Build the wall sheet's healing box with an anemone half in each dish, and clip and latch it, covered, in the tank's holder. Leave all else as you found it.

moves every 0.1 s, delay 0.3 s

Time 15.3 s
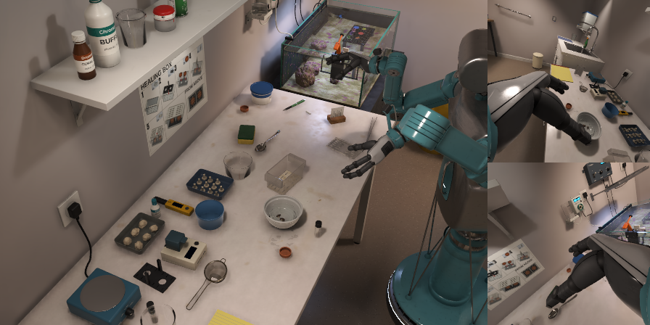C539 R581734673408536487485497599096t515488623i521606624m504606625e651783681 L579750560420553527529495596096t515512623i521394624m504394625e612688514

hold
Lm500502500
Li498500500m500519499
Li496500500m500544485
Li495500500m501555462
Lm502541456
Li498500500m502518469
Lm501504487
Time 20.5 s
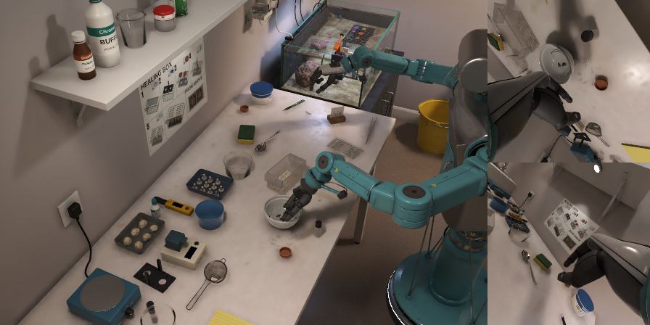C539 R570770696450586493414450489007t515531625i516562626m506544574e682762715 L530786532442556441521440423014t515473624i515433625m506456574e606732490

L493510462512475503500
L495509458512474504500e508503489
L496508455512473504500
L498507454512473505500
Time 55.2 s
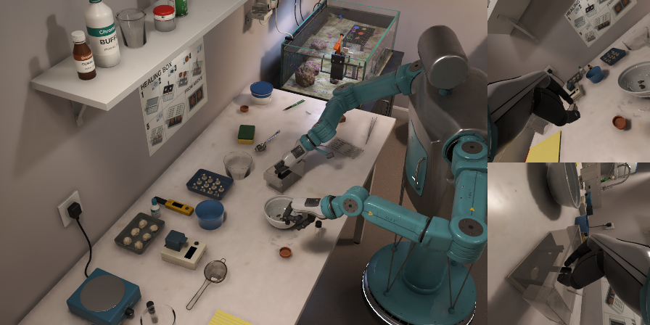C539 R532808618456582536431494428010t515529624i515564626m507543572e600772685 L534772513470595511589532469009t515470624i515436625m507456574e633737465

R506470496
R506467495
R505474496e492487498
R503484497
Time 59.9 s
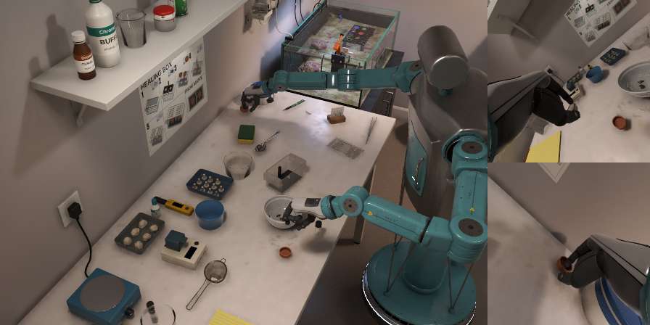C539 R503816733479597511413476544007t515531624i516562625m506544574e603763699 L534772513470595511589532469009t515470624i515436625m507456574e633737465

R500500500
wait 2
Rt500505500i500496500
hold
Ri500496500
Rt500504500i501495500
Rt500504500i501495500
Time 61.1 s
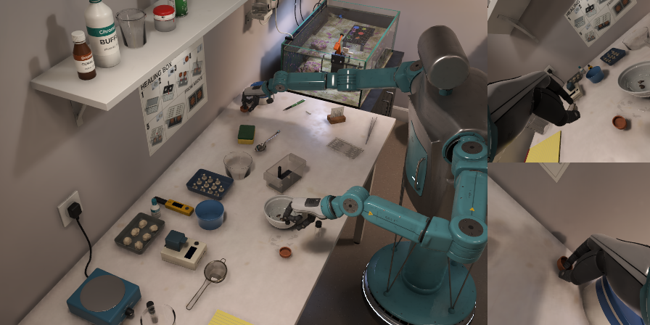C539 R503816733478597511413476544000t515537625i516556626m506544574e603763699 L534772513470595511589532469009t515470624i515436625m507456574e633737465

Rt501515496i502489495
R500498500m500500497
R500493500i501492496m500500497
R500485500i501493496m500500497
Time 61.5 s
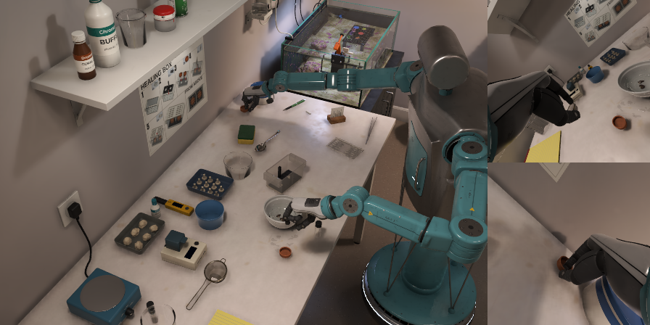C539 R503816733479597511413476544000t515537625i517551625m506544573e603763699 L534772513470595511589532469009t515470624i515436625m507456574e633737465

R500477500i501493496m500500497
R500470500e505489512
R499463500m500500497
R500465500
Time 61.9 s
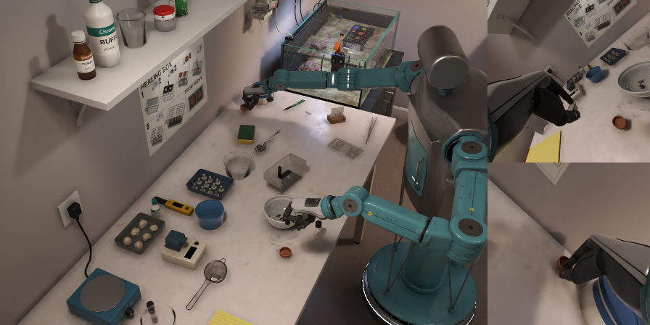C539 R503811733479597511413476544000t514537625i517549625m506544569e604762702 L534772513470595511589532469009t515470624i515436625m507456574e633737465

R500474500t503515495i501493497m500500497
R500485500
Ri501493497m500501498
hold
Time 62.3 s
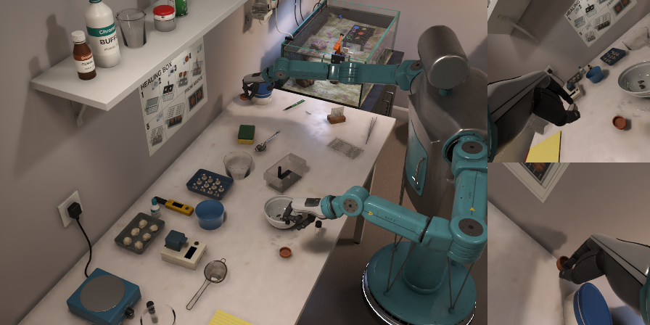C539 R503797733479597511413476544000t514537625i517549625m506544566e606757706 L534772513470595511589532469009t515470624i515436625m507456574e633737465

hold
hold
R500500500
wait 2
R504495487500497500500
R507490473500492500500
R511489462500488500500
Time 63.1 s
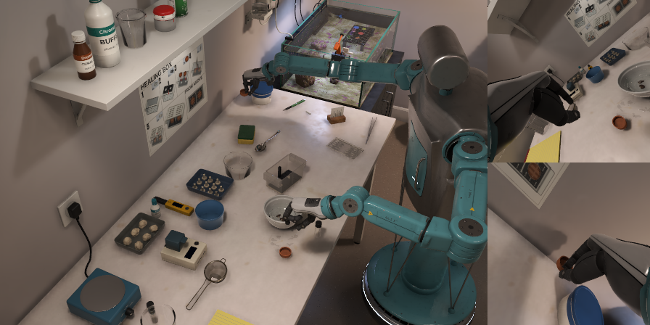C539 R503795733479597511413476544000t515537625i517549625m506545563e606756706 L534772513470595511589532469009t515470624i515436625m507456574e633737465

R512491455500486500500
R513495450499484500500e514502511
R514498449499484500500
R514500449500484499500
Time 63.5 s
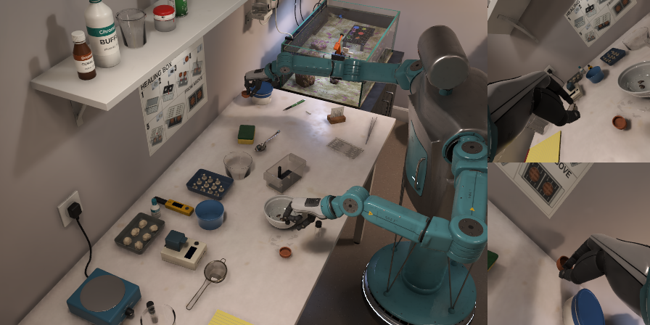C539 R506791721477597509409476532000t515537625i517549625m506545563e612758711 L534772513470595511589532468009t515470624i515436625m507456574e633737465

R514500449500483499500
R514500448499483500500t503515495i501494497m500500499
R514500449499484500500
R513501449499484499500
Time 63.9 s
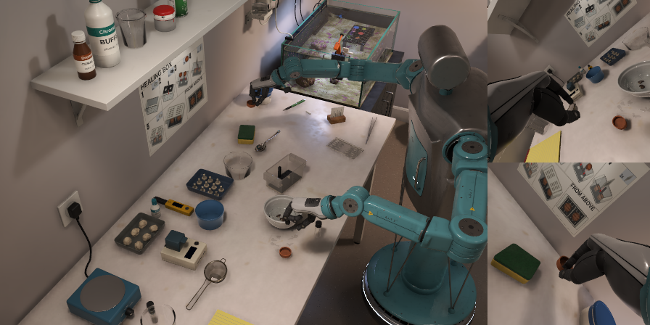C539 R510790702476597504404476513000t515537625i517549625m506545563e616759713 L534772513470595511589532469009t515470624i515436625m507456574e633737465

R513501449500484499500
R513500449500484500500e494502495
R514500449499484500500
R513499450499484500500
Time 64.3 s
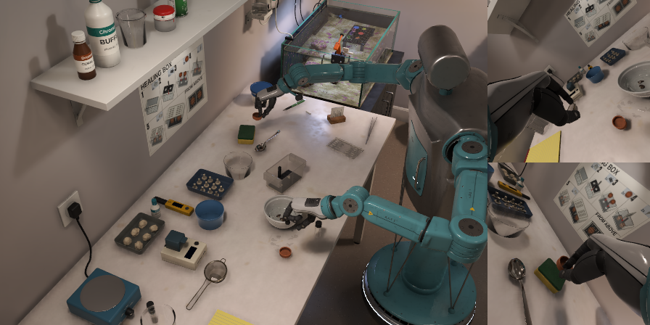C539 R516790679476597498403476490000t515537625i517549625m506545563e616761713 L534772513470595511589532469009t515470624i515436625m507456574e633737465

R513500450500484500500
R513500449500484500500
R513500449500484499500
R513500450500484499500
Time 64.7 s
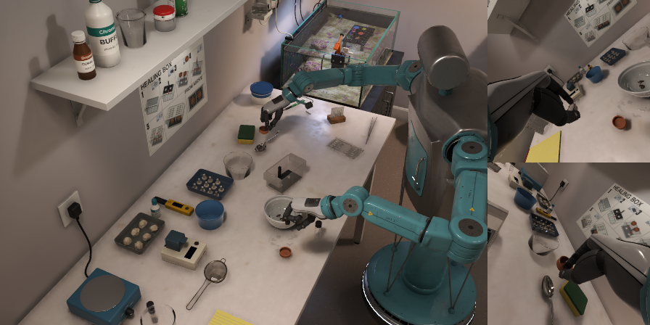C539 R522790654477597492410476465000t515537625i517549625m506545562e612764708 L534772513470595511589532469009t515470624i515436625m507456574e633737465

R514501450499484500500t504516494i501495497
R513504450499484500500
R512507452500485500500
R509508463500488500500
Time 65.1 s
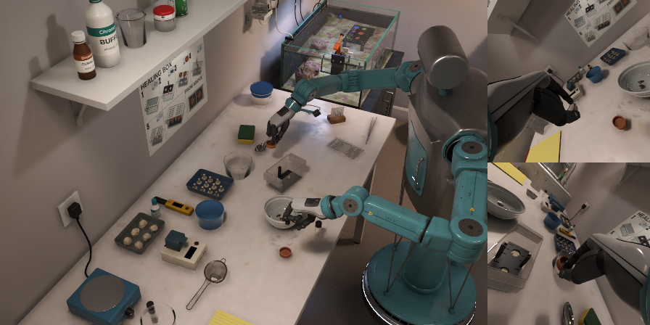C539 R528790632480597487420476444000t515537625i517549625m506545562e606766700 L534772513470595511589532469009t515470624i515436625m507456574e633737465

R507507476500492500500e494501489
R503503489
hold
R500500500
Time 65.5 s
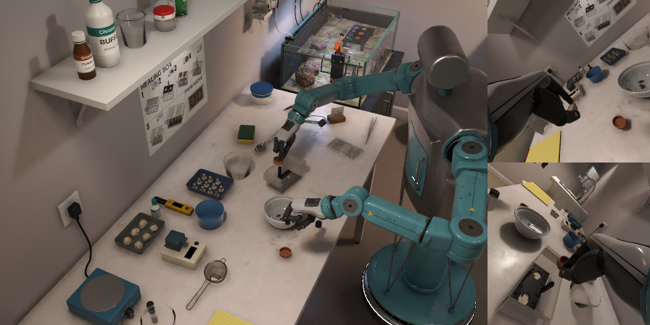C539 R532793614483597483433476430000t516538624i517550625m506545562e601768692 L534772513470595511589532469009t515470624i515436625m507456574e633737465

hold
hold
R500505501
R501510500
R501518500
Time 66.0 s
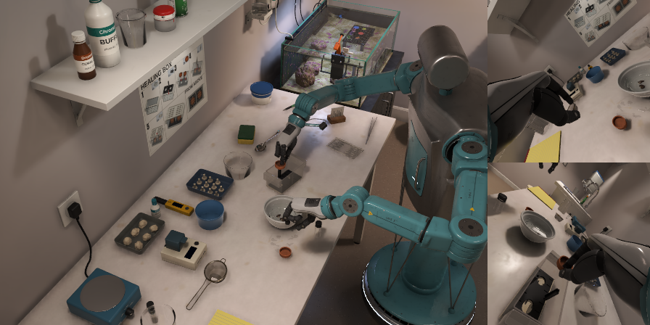C539 R533793612483597483434476429000t516538624i517550625m506545562e601768692 L534772513470595511589532469009t515470624i515436625m507456574e633737465

R500524500
R500528500
R500527500
R500524500
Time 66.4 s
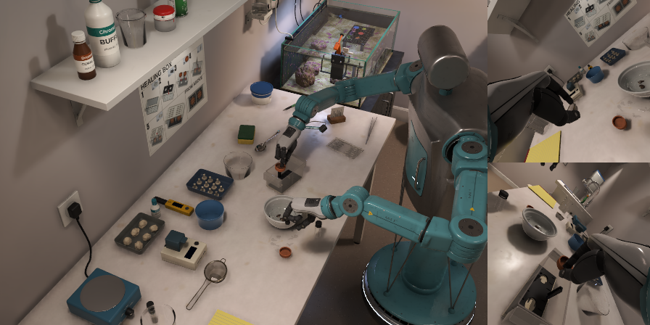C539 R533799612484597483434476429000t516538624i517550625m506545562e603771692 L534772513470595511589532469009t515470624i515436625m507456574e633737465

R500521500
R500516500
R500511499
R500507500
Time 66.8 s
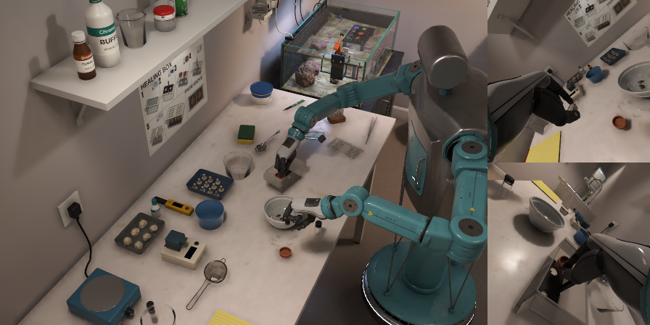C539 R533810612484597483434476429000t516538624i517550625m506545562e605775691 L534772513470595511589532469009t515470624i515436625m507456574e633737465

R500505500
hold
hold
hold
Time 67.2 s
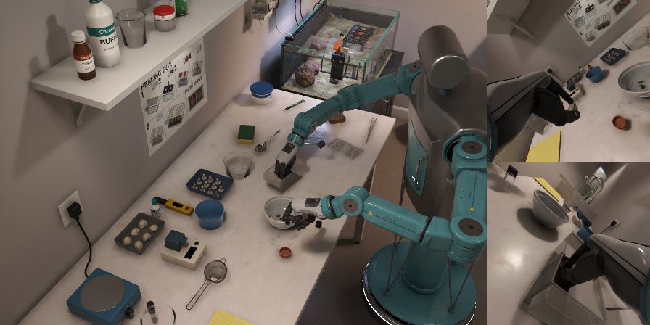C539 R533814612483597483434476429000t516538624i517550625m506545562e606776690 L534772513470595511589532469009t515470624i515436625m507456574e633737465

Rt502511497i501495498
Rt500504499i500498500
Rt500499500i500501500
Rt500499500i500501501
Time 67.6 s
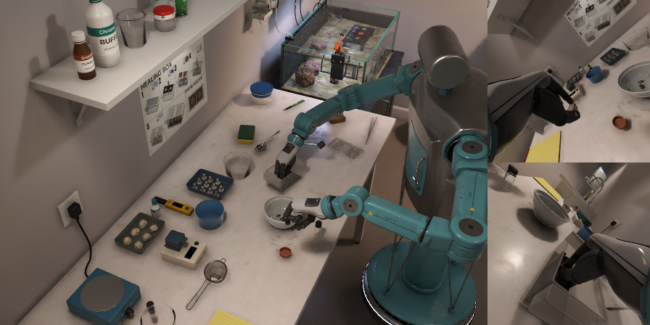C539 R533814612483597483434476429000t516538624i517551625m506545562e606776690 L534772513470595511589532469009t515470624i515436625m507456574e633737465

Rt501498500i500502501
Rt500497500i499502501
Rt500493500i499506500m500500502
Rt500489500i498511499m500499506
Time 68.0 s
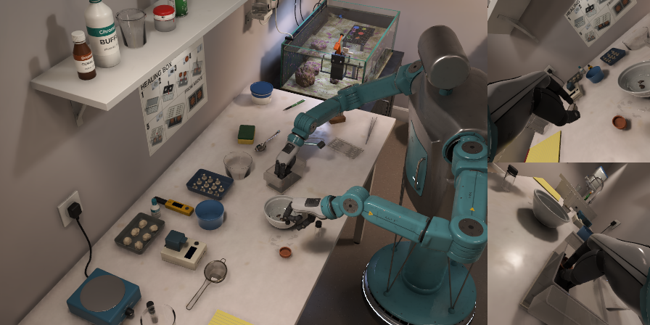C539 R533814612483597483434476429000t515537624i517553626m506545562e605776690 L534772513470595511589532469009t515470624i515436625m507456574e633737465

Rt500487501i499512499m500497505
Rt500487501i500505499m500499506
R501502501t499489501i500499500m500501504
R501497501t499490501m500501504
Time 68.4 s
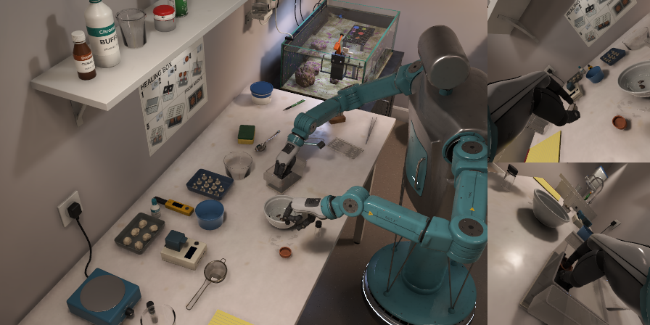C539 R533814612483597483434476429005t516533623i515562625m506543567e605776690 L534772513470595511589532469009t515470624i515436625m507456574e633737465

R501490502
R501477502t500495501m500500502
R502466502t500505501i500499500m500500502
R502459501t501509500
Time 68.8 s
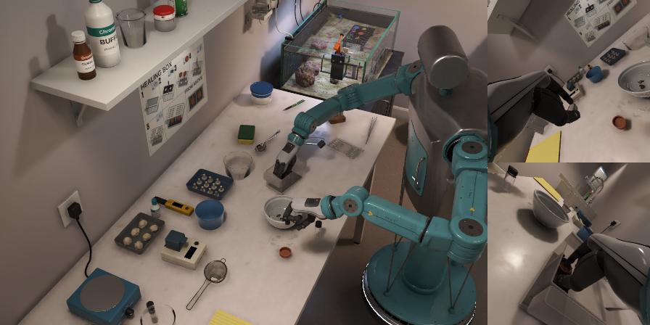C539 R533813612484597483434476429014t515524624i515562625m506544572e605776690 L534772513470595511589532469009t515470624i515436625m507456574e633737465

R501458502t500510500
R501466501t500507500
R501477501t500504500
R501489500
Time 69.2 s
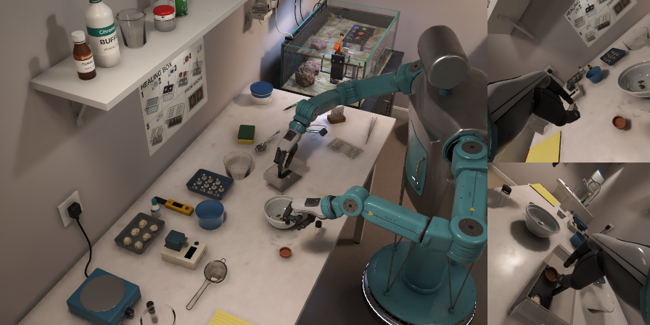C539 R534798613483597483434476429010t515527625i516561625m506543574e603771692 L534772513470595511589532469009t515470624i515436625m507456574e633737465

R500497500
hold
hold
hold
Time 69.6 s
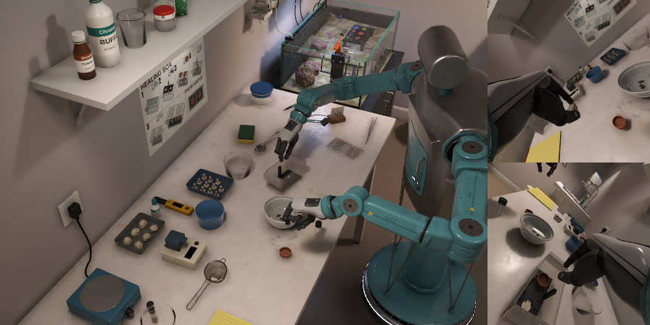C539 R534790613483597483434476429005t515533625i516561625m506543574e601767693 L534772513470595511589532469009t515470624i515436625m507456574e633737465

B500503499
B501510498
B501520496
B502530493
B503539490
B504547489
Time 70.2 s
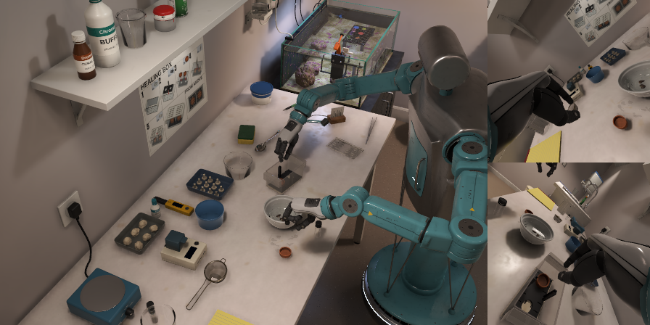C539 R534790611483597483434476429005t515533625i516561625m506543574e602767689 L534771511470595511589532468009t515470624i515436625m507456574e632737461

B504553487
B504558486
B505562485
B505565485
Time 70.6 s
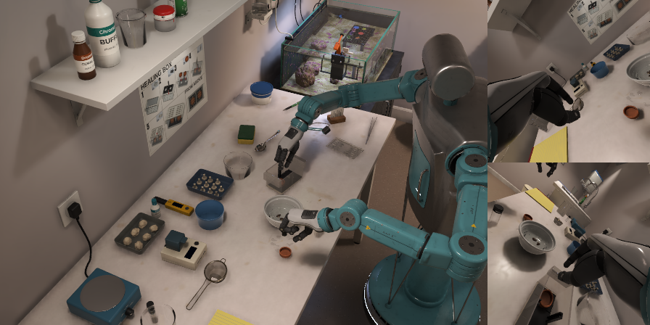C539 R533790599483597483432476431005t515533625i516561625m506543574e603767677 L530772500470595511588532466009t515470624i515436625m507456574e628737448

B505565485
B505564485
B505561485
B505557486
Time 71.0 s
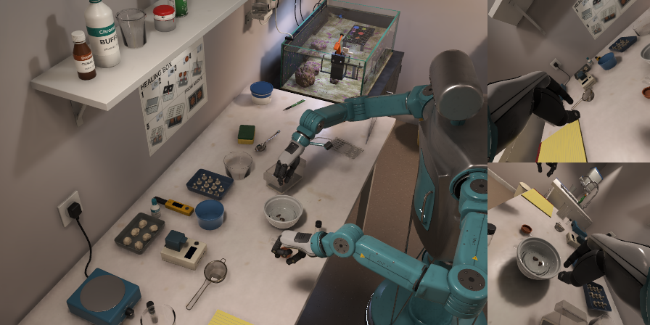C539 R531790575482597484428476434005t515533625i516561625m506543574e605767646 L523772476471595513587532461009t515470624i515436625m507456574e617737416

B504551488
B503544490
B503535491
B502526493
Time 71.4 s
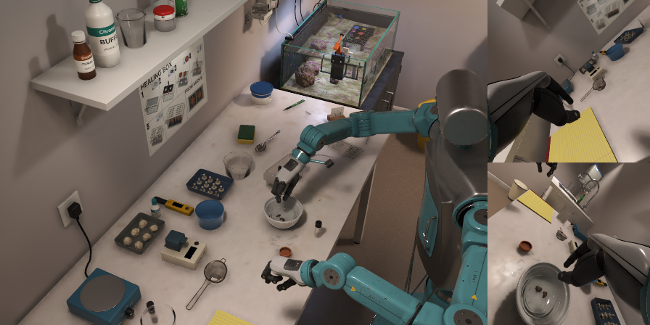C539 R529790557481597485426476437004t515533625i516561625m506543574e605767629 L517772458471595514585532458009t515470624i515436625m507456574e609737398

B501517496
hold
hold
hold
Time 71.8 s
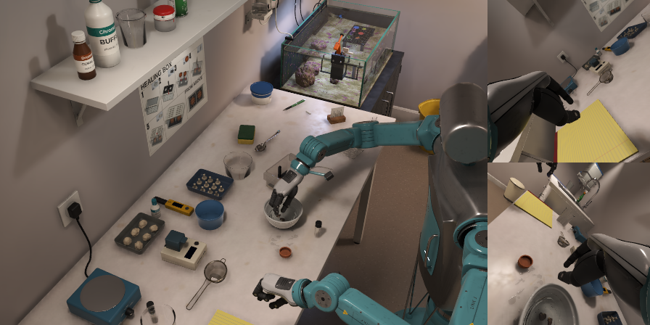C539 R526790544481597486424476439004t515533625i516561625m506543574e605767613 L511772446472595515584532455009t515470624i515436625m507456574e602737382

hold
hold
hold
hold
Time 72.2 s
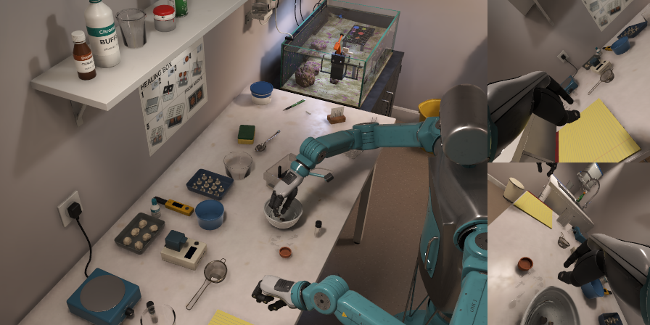C539 R526790544481597486424476440004t515533625i516561625m506543574e605767613 L511772446472595515583532455009t515470624i515436625m507456574e602737382

R501503493503496500500t500499500i500502500
R502507485505492499500
R502508478507490499500i500501500
R503507475509488499500t500499500
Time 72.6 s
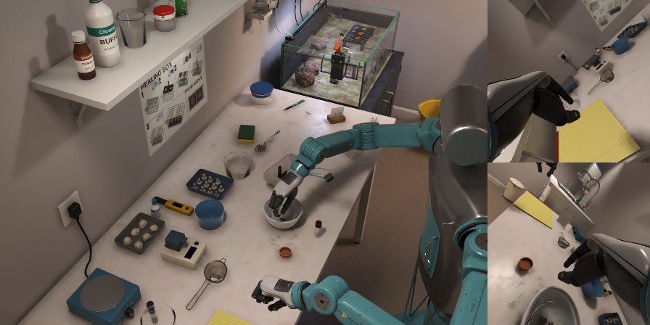C539 R526790544481597486424477439005t515533625i516561625m506543574e604767612 L511772445472595515584532455009t515470624i515436625m507456574e602737382

R503505474510487499500
R503505473510487500500
R503510473510487500500
R503517474509487500500
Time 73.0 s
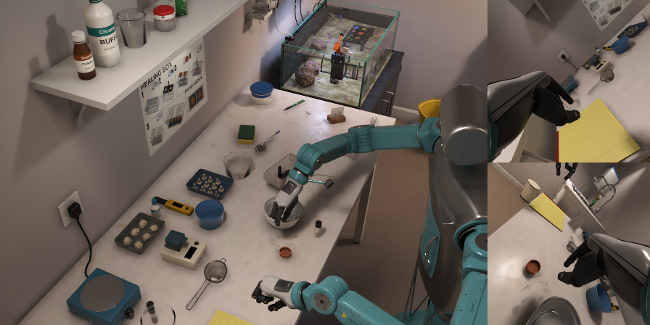C539 R527793534484599495435486425006t515532625i516562625m506544574e598765604 L511772445472595515584532455009t515470624i515436625m507456574e602737382

R503518480507490500500
R502514487504494500500
R501508494502497500500
hold
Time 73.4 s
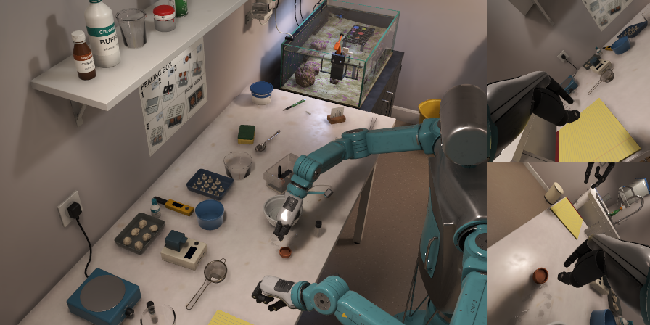C539 R528798525485599505449496414007t515531625i516562625m506544574e593764597 L511772445472595515584532455009t515470624i515436625m507456574e602737382

hold
hold
hold
R500507500
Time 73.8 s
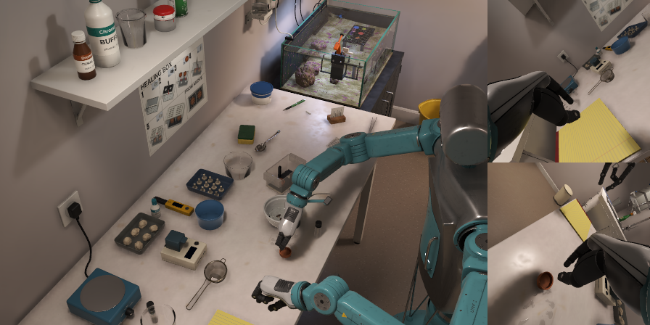C539 R529802521485598508454500411007t515531625i516562625m506544574e592765593 L511772445472595515584532455009t515470624i515436625m507456574e602737382

R500515500
R500520501
R500522501
R500521501
R500517500
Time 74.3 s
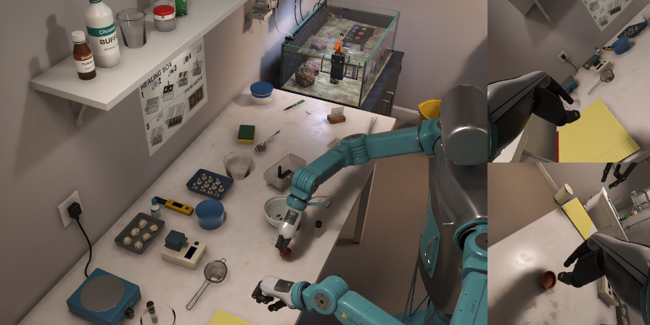C539 R529807521485599508454500411007t515531625i516562625m506544574e593767593 L511772445472595515584532455009t515470624i515436625m507456574e602737382

R499512500
R499508500
hold
hold
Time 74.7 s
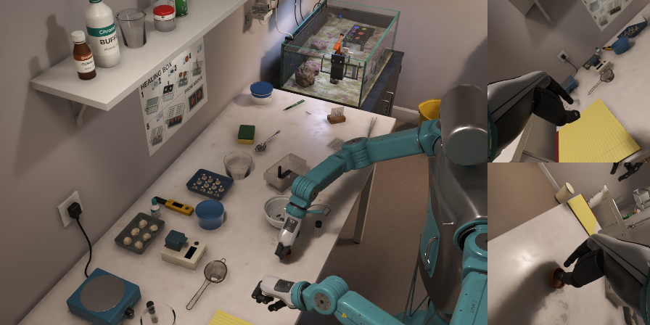C539 R529814522485599508454500411007t515531625i516562625m506544574e594770592 L511772445472595515584532455009t515470624i515436625m507456574e602737382

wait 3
Rt500506500i500495500
hold
Rt500506500i500495500
Rt501506500i501495500
Rt501505500i501495500
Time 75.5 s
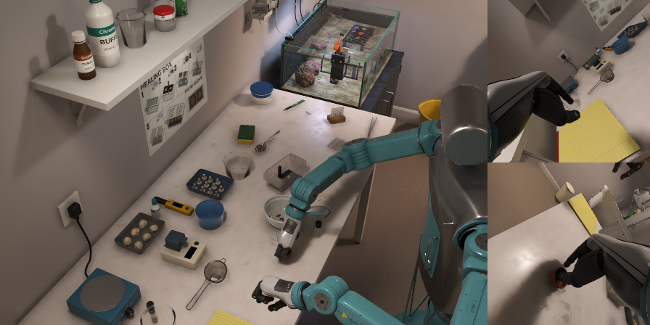C539 R529815522484598508454500411006t515532625i516561625m506544574e594771592 L511772445472595515584532455009t515470624i515436625m507456574e602737382

Rt501506500i501497500
Rt501504498i501496498
Rt501507497i501492497m500500498
Rt502511495i502488495m500500497
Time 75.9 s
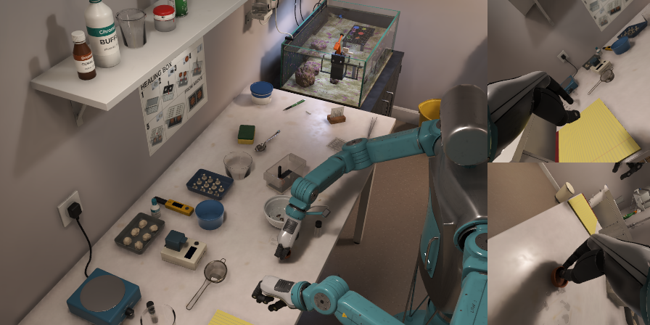C539 R529815522484598508454500411000t515538625i516556626m506544574e594771592 L511772445472595515584532455009t515470624i515436625m507456574e602737382

Rm500500497
R500498501m500500497
R500493501m500500497
R500485500m500500497
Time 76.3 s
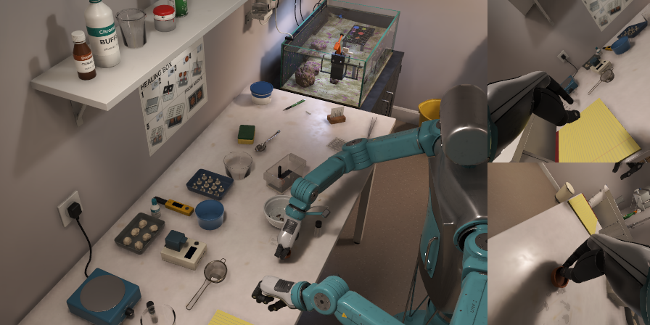C539 R529815522484598508454500411000t515541624i517554625m506544572e594771592 L511772445472595515584532455009t515470624i515436625m507456574e602737382

R500477500
R499470500m500500497
R500463500e492481503
R500465499e492481503
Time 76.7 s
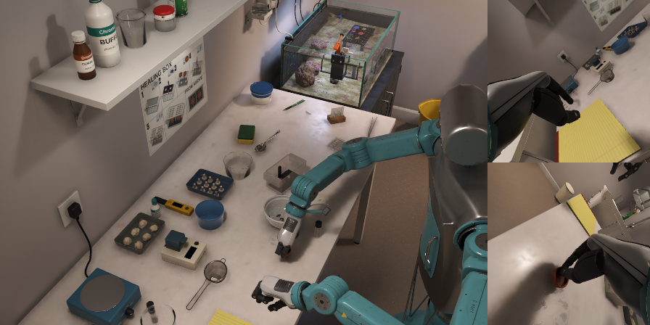C539 R529811522485598508454500411000t515541624i517554625m506544568e593768593 L511772445472595515584532455009t515470624i515436625m507456574e602737382

R500474499m500500497
R500486500
R500494500
Rm500501499
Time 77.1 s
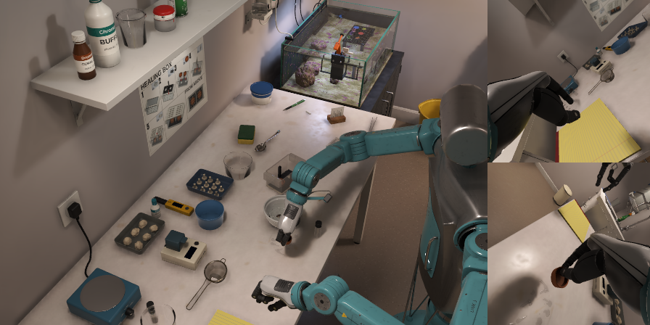C539 R529797522484598508454500411000t515541624i517554625m506544566e590762594 L511772445472595515584532455009t515470624i515436625m507456574e602737382

hold
hold
hold
R501495514500501500500
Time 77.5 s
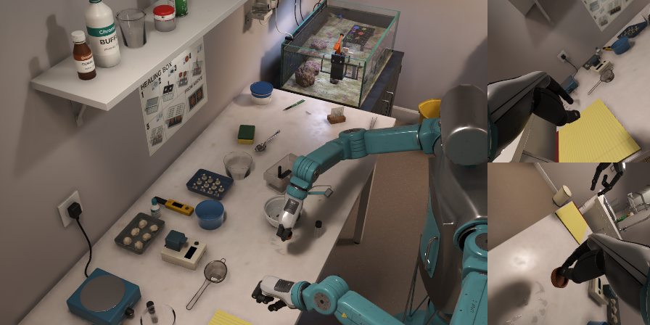C539 R529794522485598508454500411000t515541624i517554625m506545563e590761594 L511772445472595515584532455009t515470624i515436625m507456574e602737382

R503491530500503500500
R504490543500504500500
R505492550500504500500
R505495554500504500500
R505499555500505499500
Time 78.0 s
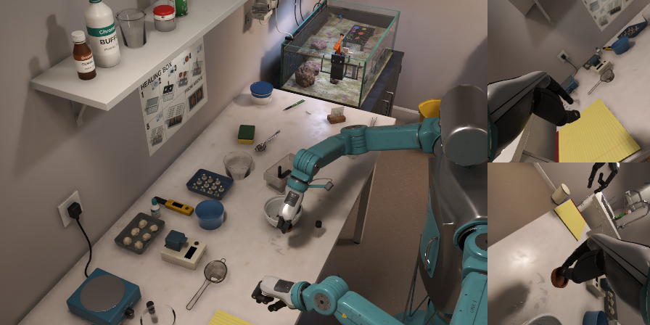C539 R530791533485598508451500413000t515541624i517554625m506545563e594760602 L511772445472595515583532455009t515470624i515436625m507456574e602737382

R504500555500505499500
R505500554500505500500
R505500555500505500500
R505500555501504499500e526491526
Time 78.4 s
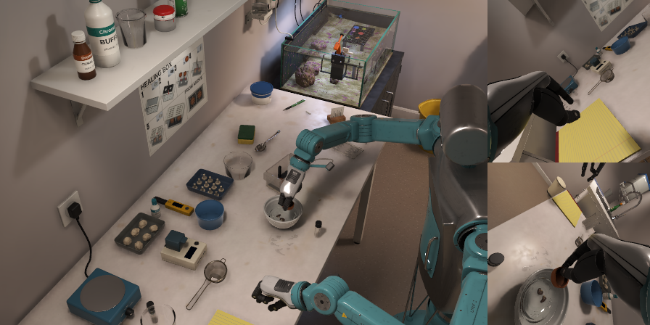C539 R532790553485599509446499416000t515541624i517554625m506545563e601760614 L511772445472595515583532455009t515470624i515436625m507456574e602737382

R505500555501504499500e525489523
R505500554500505500500
R505500554500505500500
R505501555500505500500
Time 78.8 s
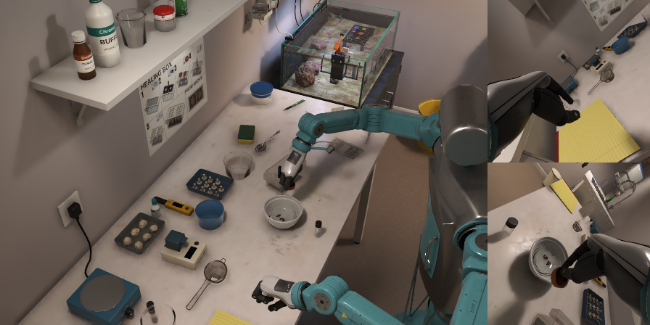C539 R535790580486598510440500420000t515541624i517554625m506545563e616756628 L511772445472595515584532455009t515470624i515436625m507456574e602737382

R504504555500505500500
R505507552501505499500
R504506540
R502505526500502500500
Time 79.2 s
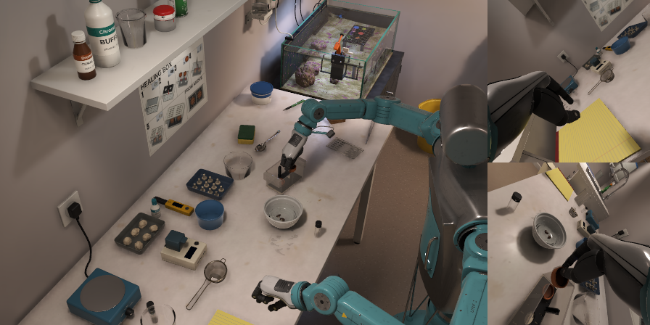C539 R537790601486598511435499424000t515541624i517554625m506545563e624754633 L511772445472595515583532455009t515470624i515436625m507456574e602737382

R501502513
hold
hold
hold
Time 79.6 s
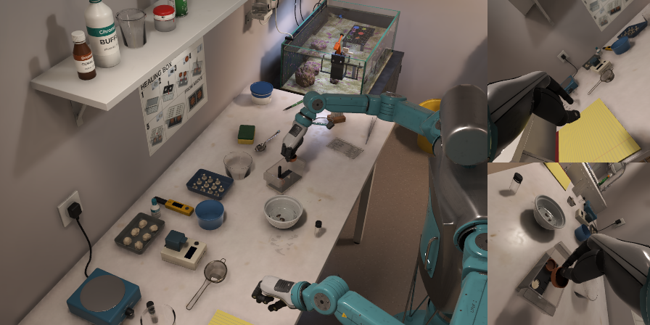C539 R539792616487599511432499427000t515541624i517554625m506545563e630753636 L511772445472595515584532455009t515470624i515436625m507456574e602737382

hold
R500505500
R500510500
R500518500
R500524500
R500528500
